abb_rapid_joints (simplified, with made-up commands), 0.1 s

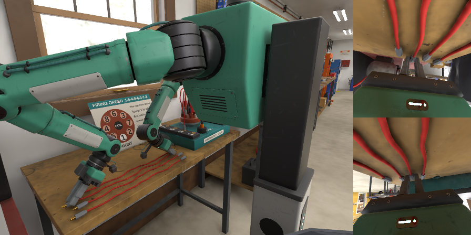R joints 81 -8 -130 91 90 -95 12, 401 -42 22, -1 -71 -71, 100 0 0, 14. L joints 76 54 -127 115 46 -97 -11, 401 438 23, 1 71 -70, -100 0 -1, 14. Torso joints 775. Base. Camera -236 604 446, 66 -71 -26, -74 -67 -3
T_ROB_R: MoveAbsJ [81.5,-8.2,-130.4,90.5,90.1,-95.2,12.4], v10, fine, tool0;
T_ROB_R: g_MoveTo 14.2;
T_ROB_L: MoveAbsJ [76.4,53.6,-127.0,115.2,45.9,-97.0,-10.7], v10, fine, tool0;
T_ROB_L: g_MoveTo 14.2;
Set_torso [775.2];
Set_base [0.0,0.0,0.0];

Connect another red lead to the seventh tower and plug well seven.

T_ROB_R: MoveAbsJ [82.5,-7.8,-129.5,91.7,90.7,-95.9,12.7], v60, fine, tool0;
T_ROB_R: g_MoveTo 0.2;
T_ROB_L: MoveAbsJ [77.3,54.5,-126.6,116.6,46.3,-98.0,-11.1], v60, fine, tool0;
T_ROB_L: g_MoveTo 0.0;
